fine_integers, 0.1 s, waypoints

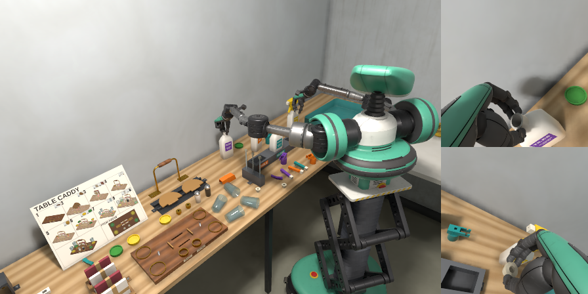R 688 8 232, 2 1 -100, 97 26 2, 18, tips 15 28 124, 23 61 125, 6 62 126, -10 43 56, -22 42 51. L 672 486 181, 0 1 -100, -95 -32 0, 20, tips 15 -28 124, 24 -64 125, 6 -62 125, -10 -40 62, -21 -39 56. Base. Camera -958 817 1100, 84 -15 -52, -22 -97 -7
68825,804,23223,19071,24819,296,1844,1542,2837,12390,2330,6123,12549,623,6239,12555,-991,4289,5571,-2164,4154,5097,67165,48619,18125,-25482,18254,91,1963,1543,-2826,12437,2359,-6367,12514,632,-6211,12517,-954,-4016,6166,-2074,-3942,5594,0,0,0

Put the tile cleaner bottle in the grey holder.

68648,733,23178,19071,24818,296,353,1714,4853,11785,2129,4919,12137,620,5235,12100,-1004,4319,5548,-2094,4077,5188,67194,48630,18274,-25385,18289,88,523,1643,-4426,12037,2274,-5765,12348,601,-5435,12235,-954,-4016,5866,-2074,-3942,5394,-24,59,3
